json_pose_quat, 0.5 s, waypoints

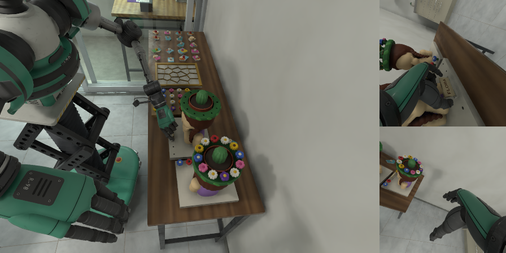R 367 -462 454, 0 0 -100, 100 0 0, 96, tips 15 -12 123, 21 106 124, 4 106 125, -13 107 122, -28 104 102. L 463 19 57, 47 9 -88, -18 98 0, 47, tips 15 -4 124, 15 -89 125, 6 -44 67, -10 -40 59, -22 -41 53. Base. Camera 510 -557 814, 4 63 -77, 99 6 10
{"right": {"position": [0.367, -0.462, 0.454], "rotation": [0.000, -0.707, -0.707, 0.000], "gripper": 0.096, "thumb": [0.015, -0.012, 0.123], "index": [0.021, 0.106, 0.124], "middle": [0.004, 0.106, 0.125], "ring": [-0.013, 0.107, 0.122], "little": [-0.028, 0.104, 0.102]}, "left": {"position": [0.463, 0.019, 0.057], "rotation": [0.248, -0.088, 0.965, 0.023], "gripper": 0.047, "thumb": [0.015, -0.004, 0.124], "index": [0.015, -0.089, 0.125], "middle": [0.006, -0.044, 0.067], "ring": [-0.010, -0.040, 0.059], "little": [-0.022, -0.041, 0.053]}, "base": [0.000, 0.000, 0.000]}

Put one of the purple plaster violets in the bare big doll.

{"right": {"position": [0.367, -0.462, 0.455]}, "left": {"position": [0.457, 0.019, 0.075], "gripper": 0.048, "index": [0.015, -0.090, 0.125], "middle": [0.006, -0.043, 0.074], "ring": [-0.010, -0.040, 0.065], "little": [-0.021, -0.039, 0.059]}}
